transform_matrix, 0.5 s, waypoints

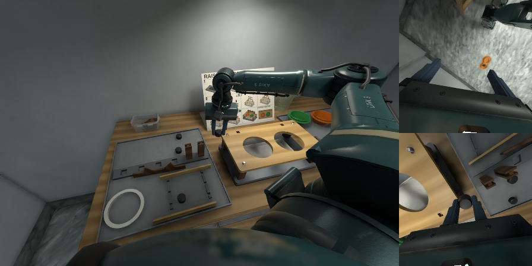R 419 -353 150, -1 0 -100, 58 82 -1, 29. L 242 410 279, 1 0 -100, -98 -18 -1, 110. Base. Head -34 42. Camera 99 -47 536, 62 -41 -67, -56 -83 0
right matrix: -0.818 0.576 -0.009 0.419 0.576 0.818 -0.001 -0.353 0.007 -0.006 -1.000 0.150; gripper: 0.029
left matrix: 0.177 -0.984 0.008 0.242 -0.984 -0.177 0.000 0.410 0.001 -0.007 -1.000 0.279; gripper: 0.110
base: 0.000 0.000 0.000
head: -0.590 0.733

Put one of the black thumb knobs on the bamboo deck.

right matrix: -0.937 0.349 -0.011 0.432 0.349 0.937 -0.008 -0.410 0.008 -0.011 -1.000 0.148; gripper: 0.000
left matrix: 0.177 -0.984 0.007 0.242 -0.984 -0.177 0.001 0.410 0.000 -0.007 -1.000 0.279
